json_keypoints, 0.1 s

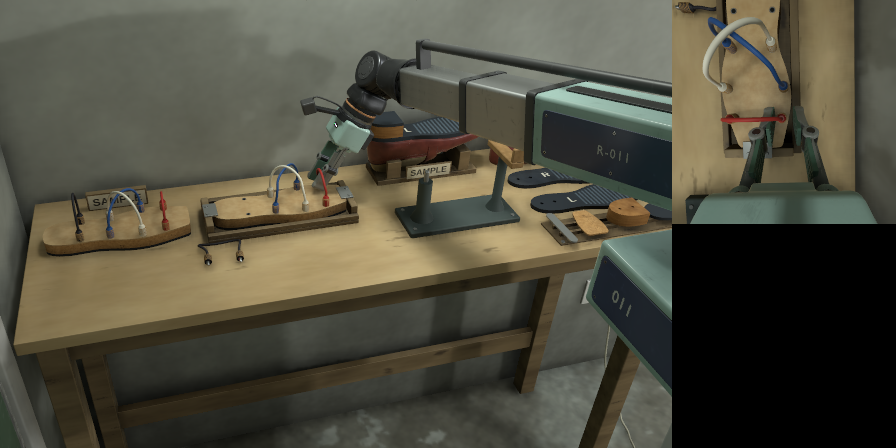R 341 -689 51, 50 0 -87, 1 -100 0, 23. Camera 622 396 713, -23 -79 -57, -96 27 2
{"arm": {"points": [281.2, -689.4, 155.2, 341.0, -667.7, 51.2, 341.4, -710.8, 51.4]}}

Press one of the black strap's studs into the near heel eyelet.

{"arm": {"points": [276.6, -688.2, 160.2, 336.4, -666.6, 56.2, 336.8, -709.6, 56.4]}}
